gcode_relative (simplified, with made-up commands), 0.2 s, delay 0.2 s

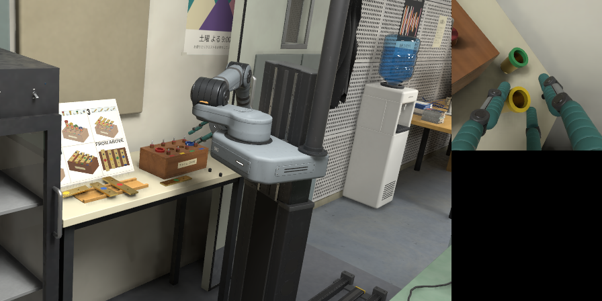R -117 -633 79, 33 -73 -60, 25 -54 80, 51. Base. Camera 944 1162 690, -54 -79 -30, -84 53 12

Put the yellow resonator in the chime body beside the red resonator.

G91 G1 X0.0 Y0.0 Z1.7 A0.0 B0.0 C0.0 S43.0
